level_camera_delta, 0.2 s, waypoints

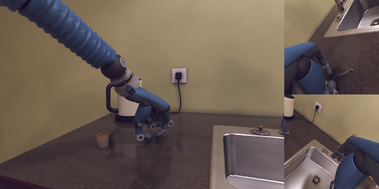R 392 -17 374, 0 100 0, 25 0 97, 154, tips 26 -17 196, 37 167 199, 7 168 200, -22 168 194. L 29 273 695, -6 99 12, -86 2 -52, 8, tips 30 -51 176, 32 -99 178, 11 -70 120, -19 -64 107. Camera 279, -1 14 99, 100 4 0

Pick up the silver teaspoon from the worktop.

R500500500500500500500 L500500500500500500494t499496499i500504500m500500500r500500500
